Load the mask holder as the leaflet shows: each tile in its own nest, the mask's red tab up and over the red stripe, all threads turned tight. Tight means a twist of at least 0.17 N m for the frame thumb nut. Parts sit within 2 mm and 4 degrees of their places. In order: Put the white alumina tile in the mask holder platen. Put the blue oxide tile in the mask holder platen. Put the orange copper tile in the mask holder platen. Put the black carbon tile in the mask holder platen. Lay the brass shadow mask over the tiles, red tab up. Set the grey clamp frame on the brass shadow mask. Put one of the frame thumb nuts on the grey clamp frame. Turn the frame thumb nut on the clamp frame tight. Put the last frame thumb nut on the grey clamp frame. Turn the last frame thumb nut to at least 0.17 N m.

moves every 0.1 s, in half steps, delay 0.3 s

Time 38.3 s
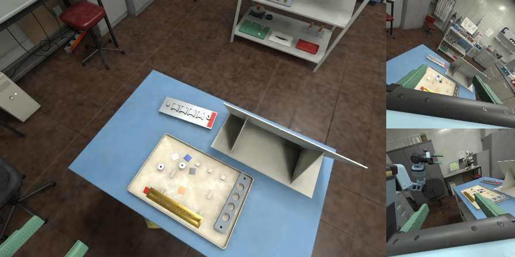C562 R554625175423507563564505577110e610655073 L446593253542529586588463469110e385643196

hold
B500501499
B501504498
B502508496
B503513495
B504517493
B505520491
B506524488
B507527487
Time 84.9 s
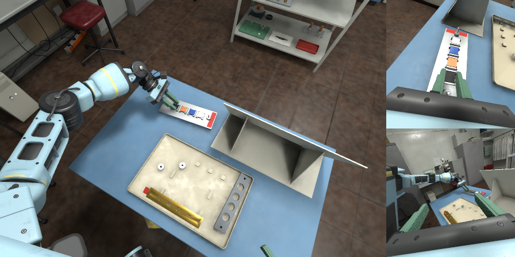C562 R525625238448507585585505552110e545656123 L482688377567569473462500407029e404626331

L500494498
L500486498
L504476494
L513466484502500502500
L525464465504500504500
L540468441506500506500
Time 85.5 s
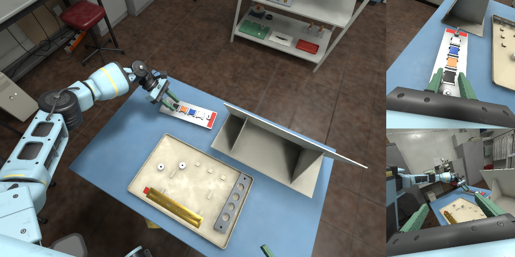C562 R525625238448507585585505552110e545656123 L482687377567569473463500407037e403624331

L549474424510502510496
L551480414512502512500
L553482406514500514500
L549484402517500519500e506476504
L543486399519500521500e520476507
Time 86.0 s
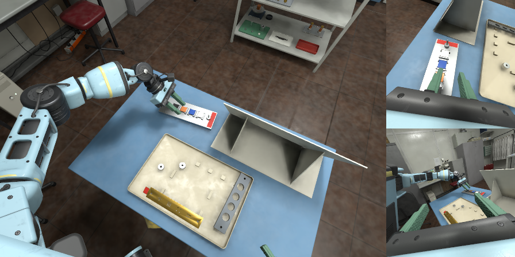C562 R525625238447507585585505552110e545656123 L491678363562575477462503408033e396618331

L535492399519500521500
L526498395519500521500
L516502392521500523500
L504502394521500523500
L492502394521498521500
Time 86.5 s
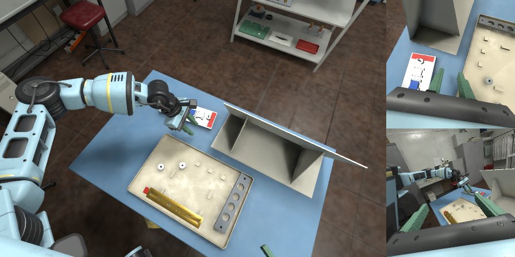C562 R525625238447507585585505552110e545656123 L502675336548588492460513409033e401613332

L481502395521498521500
L473506399521500521500e566500500
L465510401519500519500e570502496
L457514403519500517500e574508492
L453520408515500517500
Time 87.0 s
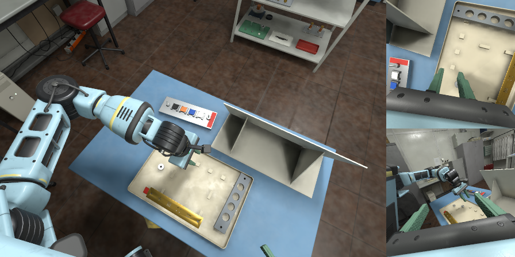C562 R525625238447507585585505552110e545655123 L501675307530595512458525413033e416613333

L455526416512500512500
L456532426508498508500
L458536435504498506500
L468536449502500504500
L479530465
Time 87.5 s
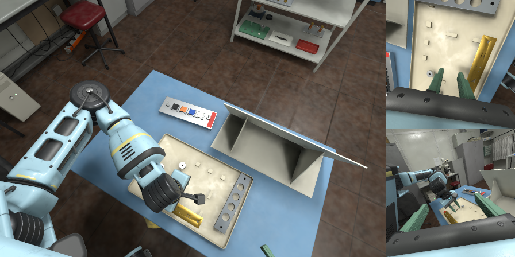C562 R525625238448507585585505552110e545655123 L489680283518595527454532417033e435619329

L489520482
L496512494
L498506498
hold
L500500500
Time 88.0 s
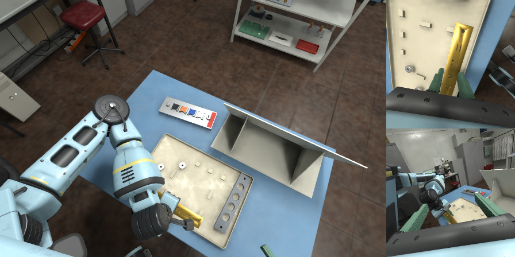C562 R525625238448507585585505552110e545655123 L483688273516594528454533418033e440626326

hold
hold
L502504504502500500467
L502508508e500496500
L500516506e498500500
L500522504
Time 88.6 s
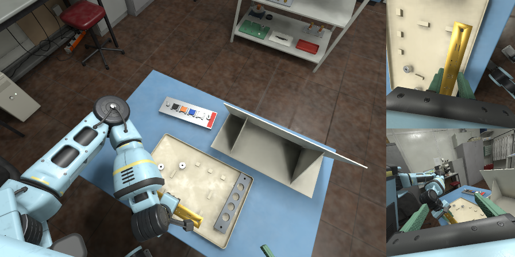C562 R525625238448507585585505552110e545655123 L483688273516594529454533418033e440626326

L500524502
L502516500502500498500
L504506504506500496500
L506502508506500496500
L506502510494500504500
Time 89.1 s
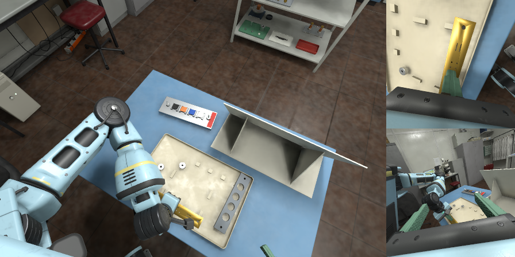C562 R525625238448507585585505552110e545655123 L483693274517594530454534418000e439628326

L506502510480500513500
L506502512471500517500
L506504510469500517500
L506504510469500515500
L506502510474500513500
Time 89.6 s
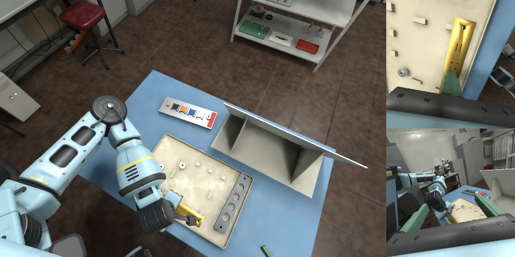C562 R525625238448507585585504552110e545655123 L484693275510598520451522415000e435625328

L508502512486500508500
L508500514
L506494510
L502484504498500498540e498486502
L500476500496500494540
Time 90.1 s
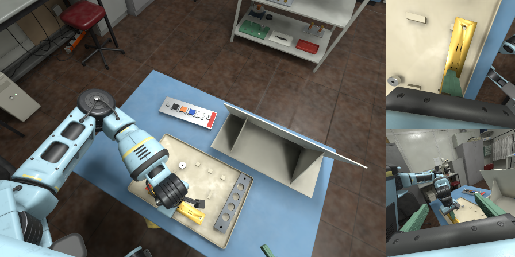C562 R525625238448507585585505552110e545655123 L485693278500600502450502413000e430623330

L498474498492500486540
L496480500487500478540
L494488502485500473528
L494494502489500476500
L496496500493500484500
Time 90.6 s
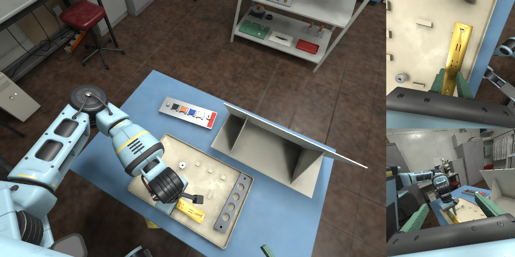C562 R525625238448507585585505552110e545655123 L485688278510599496450501413042e422620332

L500498500494500492500
L500500500
hold
hold
L500508498
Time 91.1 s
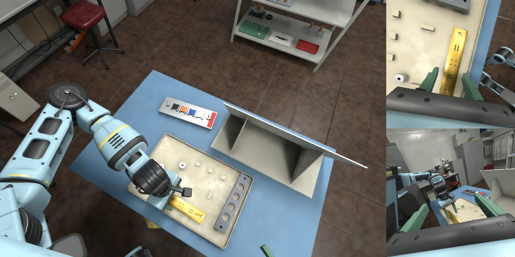C562 R525625238448507585585505552110e545656123 L484687278523597488451501413056e412620332

L498518496
L498526496
L500530498
L500526500
L500516500
L500508500
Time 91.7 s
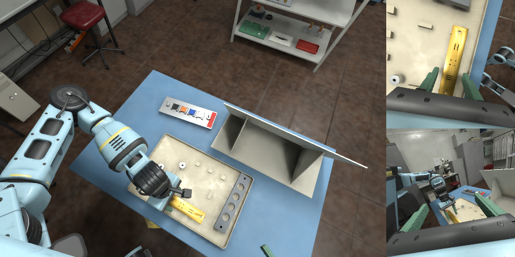C562 R525625238448507585585505552110e545655123 L484691278523597488451501413056e412623332

hold
hold
L500500500500500502460
L500500500500500502460
L500500500500500500460
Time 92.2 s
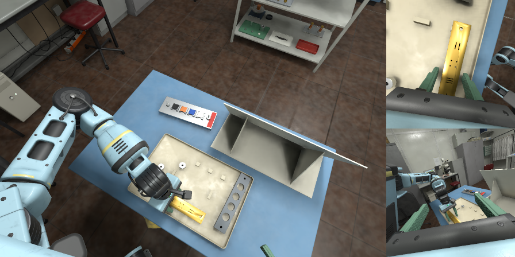C562 R525625238448507585585505552110e545655123 L484694278523597488451501413056e412624332

L500500500500500500460
L500500500500500500490
L500500500500500500490
L500500500500500500490
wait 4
L500490500
L498478502
L496460512500494500500e486474506
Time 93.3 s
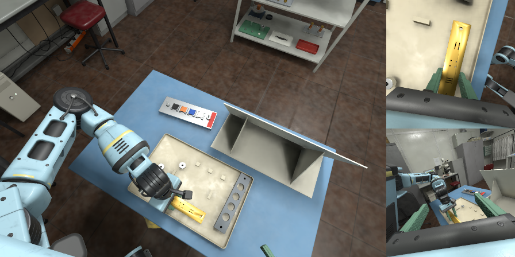C562 R525625238448507585585505552110e545656123 L484694278522597488450501413040e413624332

L491448526500484500500e472468505
L484438548500470500500e448462504
L478438563500458500500e434462500
L476448571500448500500
L478462569500442500500
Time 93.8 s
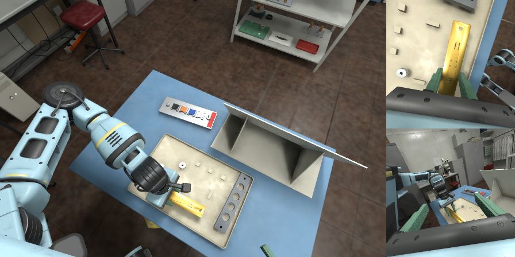C562 R525625238448507585585505552110e545655123 L482683284523597491462501408040e406617332

L482476563500438500500
L486486558500436500500
L486490556500436500500
L488492556500436500500
L490494556500434502500
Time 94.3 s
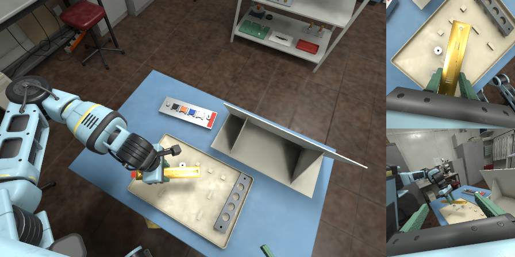C562 R525625238448507585585505552110e545655123 L476674301525597505516500401040e392612331

L494496556500434500500
L498498554500436500500
L498498554500436500500e512492504
L500498554500436500500e518494505
L500498556500434500500
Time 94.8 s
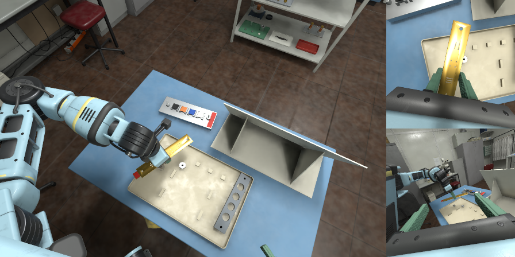C562 R525625238448507585585505552110e545655123 L474672317518597518571500429040e391612330

L502502552500434500500
L508502552500436500500
L510500550500436502500
L512500550500434502500
L514500551500436500500
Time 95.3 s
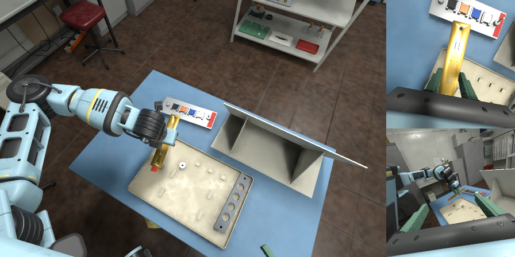C562 R525625238448507585585505552110e545655123 L475672332505597525599500483040e397612332

L514500551500436500500e538498505
L518502553502436500500
L522504555502436500500
L526508557500434500500
L528512559500436500500
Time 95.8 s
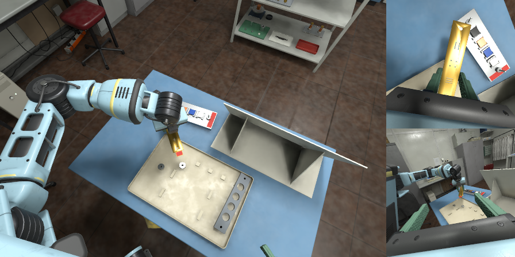C562 R524625238448507585585505552110e545656124 L479672346488597523590500544040e408613333

L532514561500440500500
L534514563500448500500
L538518565502460500500
L538520561502472500500
L528520547502482500500
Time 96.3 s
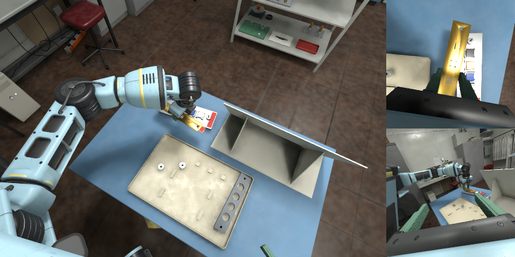C562 R525625238448507585585505552110e545656124 L487675362477597513551501586040e426616332

L519518533502492500500
L509514516
L504508506
hold
L500500500500500500500
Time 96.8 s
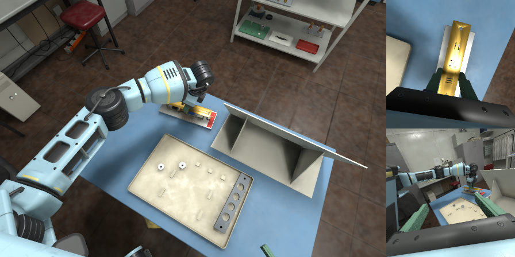C562 R525625238448507585585505552110e545656124 L494680373475596510537500593040e442618327

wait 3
L502502498
L504506498
L504508500
L504510500
L504510500
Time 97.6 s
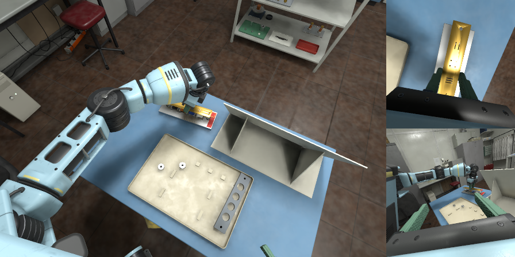C562 R525625238448507585585505552110e545656124 L494681373475596510537500593040e442619327

L502510500
L502510500
L500512500
L500512500
L500510500
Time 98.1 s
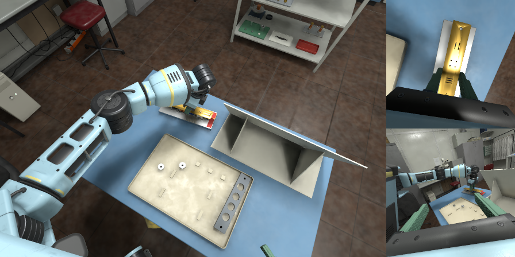C562 R525625238448507585585505552110e545656124 L495684373475596510537500593040e444620326

L500510500
L498512500
L498512500
L500510500
L500508500
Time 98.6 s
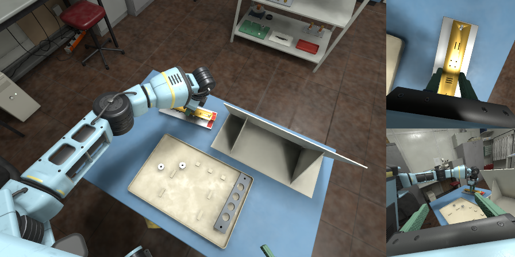C562 R525625238448507585585505552110e545656124 L495687373475596510537500593040e444622326

L500506500
hold
hold
hold
L500500500
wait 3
L500500500500500500513
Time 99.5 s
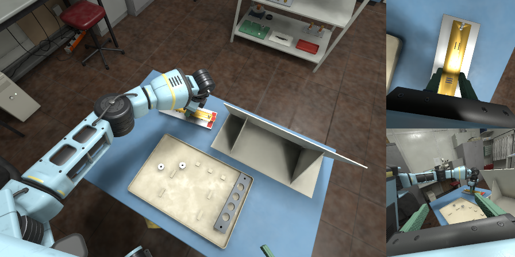C562 R525625238448507585585505552110e545656124 L495689373475596510537500593040e445622325

hold
hold
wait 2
L500492500
L498482498
L495468484500506500500
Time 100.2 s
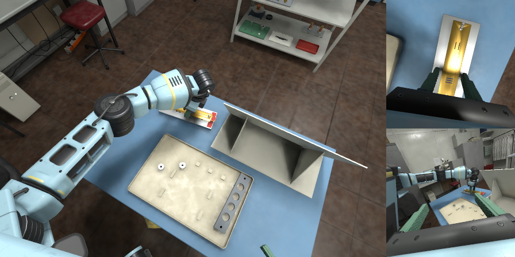C562 R525625238448507585585505552110e545656124 L495689373475596510537500593053e445622325

L489460468500516498500
L482462451498526496500
L476470437496532496500
L474476427496538496500
L473478419494548496500
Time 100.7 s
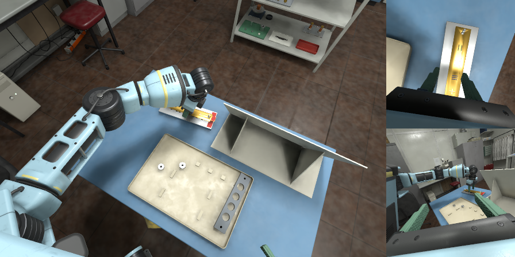C562 R525625238447507585585505552110e545656124 L493681366478597513548499588053e433619330

L477480417492556494477
L481486421492560494500
L484490427490564496500
L486492430490566496500
L488492432490566496500
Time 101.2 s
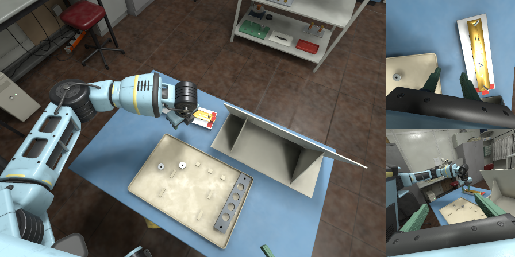C562 R525625238447507585585505552110e545656124 L486676346489598516582500558033e414616333

L494494436490566498500e482492499
L500496438490566500500e494494500
L506498440490564502500e506498500
L510500440490564502500e512500500
L512500442490564502500
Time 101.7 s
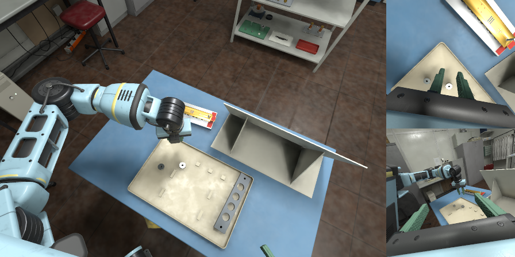C562 R525625238447507585585504552110e545656124 L484674327499600510600501499030e407615333

L514500444490564504500
L518500447492564504500
L526500449492564506500
L532500453494564506500
L536500455494564506500e564500494
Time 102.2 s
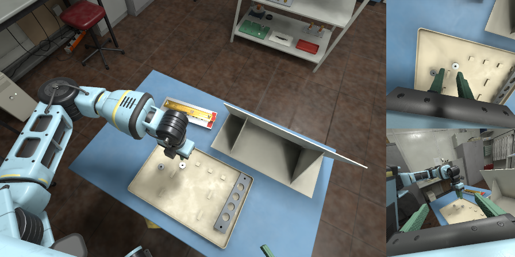C562 R525625238448507585585505552110e545656123 L487674312499600501581501441030e413616333

L537500457494564508500
L541500457496564508500
L547504458498566508500
L553506458498564508500
L561508458500564508500
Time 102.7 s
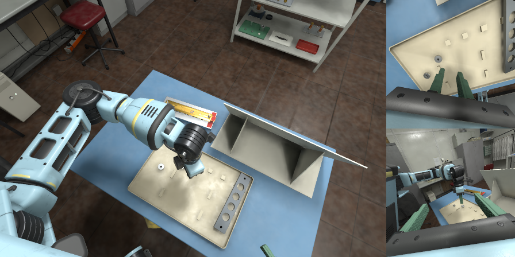C562 R525625238448507585585505552110e545656124 L497674300491600498533501405030e430617331

L569510460502564508500
L573512460502562508500
L573518460502554506500
L573524462502544506500e580500445
L571532466500532504500
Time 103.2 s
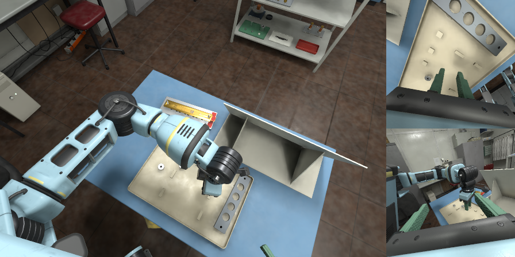C562 R525625238448507585585505552110e545656124 L514676289483598506473501404030e455618321

L571536470500520500500
L559536476502512500500
L541530483502506500500
L522522491500504498500
L508514498
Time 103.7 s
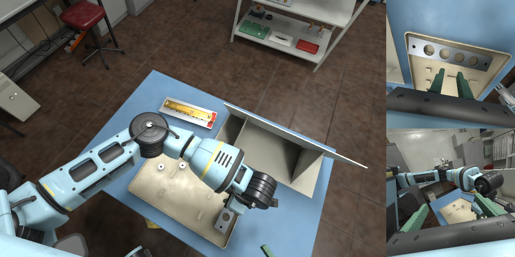C562 R525625238448507585585505552110e545656124 L533684280481597512448500415030e474621305

hold
L500502500
hold
hold
hold
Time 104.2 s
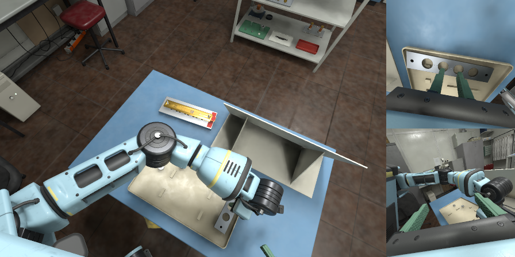C562 R525625238448507585585505552110e545656124 L536687279482598513446501416030e476622303

L502506500500498500500
L502514500
L502522500502498500500
L500526502
L500520502
L498514502
hold
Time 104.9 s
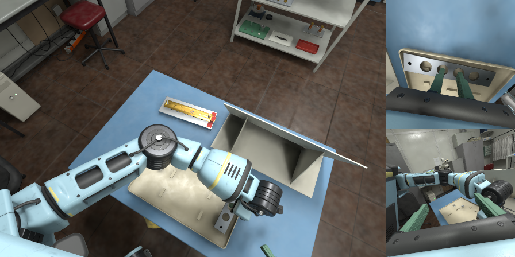C562 R525625238448507585585505552110e545656124 L536692279482597513447502415030e476625302

hold
hold
L500500500500500500471
hold
hold
hold
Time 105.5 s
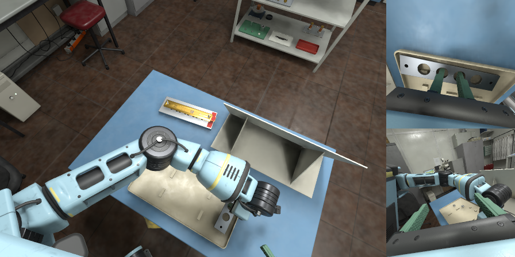C562 R525625238448507585585505552110e545656124 L536693279482597513447502415030e476625301

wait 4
L500490500
L498480500
L488462506500502500500
L474448513498506500500
L451442522498510498500
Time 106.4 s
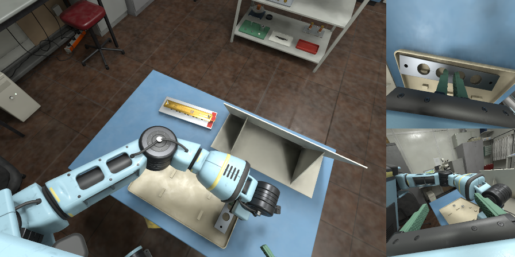C562 R525625238448507585585505552110e545656124 L536692279482597513447502415013e476624302

L429442530498514498500
L417448535498518498500
L415456539498524498500
L414466545496530498500
L416478547496532498500
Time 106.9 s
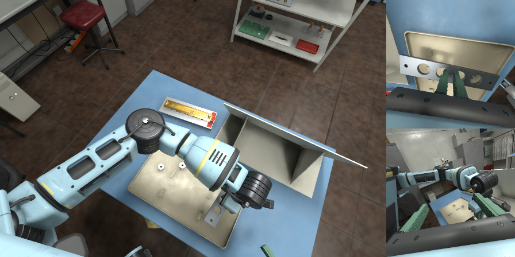C562 R525625238447507585585505552110e545656124 L523679284485598514440502420013e462617317

L420486549496534498500
L424488553496538498500e401484537
L434492558496538498500e405480529
L442496560494536498500
L448498562494536498500
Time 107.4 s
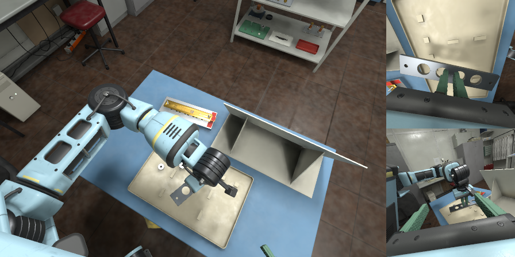C562 R525625238448507585585505552110e545656124 L501672297491599514419501441013e436613330

L456498567496536498500
L466498569496536500500
L476498573496536500500
L485500576494538500500
L491500578494538500500
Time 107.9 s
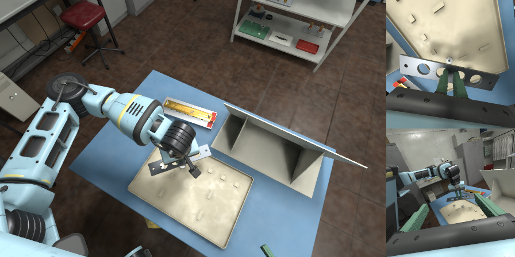C562 R525625238448507585585505552110e545656124 L486671314497599510404500473013e413611333

L499502584496536500500
L507504590496536500500
L515508599496536500500e518500501
L523512603496536500500e534498501
L527516601498530500500
